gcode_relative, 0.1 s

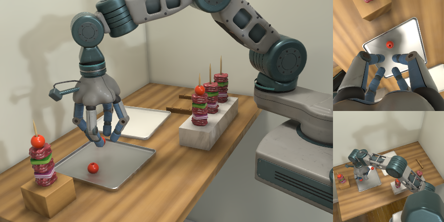R 448 405 100, -1 -1 -100, 60 -80 0, 34, tips 0 -27 158, 27 0 158, 0 27 158, -26 0 158. Base. Camera -252 828 507, 68 -62 -40, -69 -72 -5

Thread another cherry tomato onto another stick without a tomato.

G91 G1 X3.4 Y10.4 Z-12.6 A0.0 B0.0 C0.0 S34.0
